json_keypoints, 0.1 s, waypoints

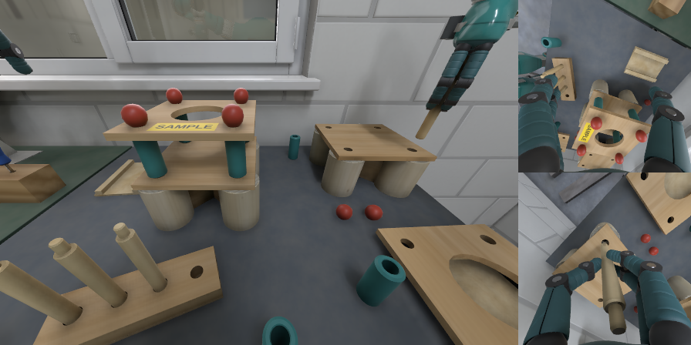R 565 -364 225, -1 0 -100, -78 63 1, 4, tips 0 -11 143, 12 11 145, -12 11 146. L 429 332 294, 0 0 -100, 94 34 0, 126, tips 0 75 146, 12 -74 147, -12 -74 147. Base. Head 0 34. Camera 196 0 304, 82 0 -57, 0 -100 0
{"right": {"points": [566.1, -363.9, 345.2, 575.0, -371.2, 225.1, 556.0, -356.0, 225.3], "thumb": [0.0, -10.7, 143.4], "index": [11.5, 10.6, 145.4], "middle": [-11.5, 10.8, 145.5]}, "left": {"points": [428.3, 332.0, 413.9, 497.1, 356.9, 294.0, 359.9, 306.7, 293.8], "thumb": [0.0, 74.9, 145.5], "index": [11.5, -74.3, 146.8], "middle": [-11.5, -74.2, 146.9]}, "base": [0.0, 0.0, 0.000], "head": [0.003, 0.601]}

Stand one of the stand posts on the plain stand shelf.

{"right": {"points": [567.7, -366.2, 331.2, 575.3, -371.8, 211.1, 559.7, -359.3, 211.2], "thumb": [0.0, 8.3, 133.3], "index": [11.5, -5.5, 138.3], "middle": [-11.5, -7.1, 137.5]}, "left": {"points": [429.9, 332.0, 413.9, 497.0, 356.4, 292.9, 359.8, 306.3, 294.8], "thumb": [0.0, 75.3, 145.9], "index": [11.5, -73.5, 146.9], "middle": [-11.5, -74.1, 147.0]}, "base": [-0.1, -0.1, 0.001], "head": [-0.005, 0.601]}
